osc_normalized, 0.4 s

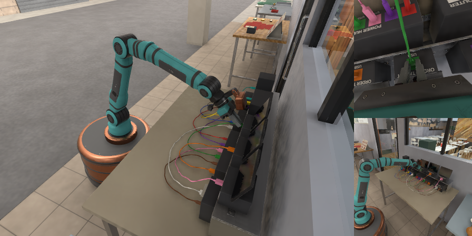R 899 -346 171, 72 -16 -68, 22 98 0, 15. Camera 773 -1183 783, -17 79 -60, 98 22 1

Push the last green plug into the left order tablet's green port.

[-0.006, 0.002, -0.001, 0.001, -0.001, -0.005, 0.51]
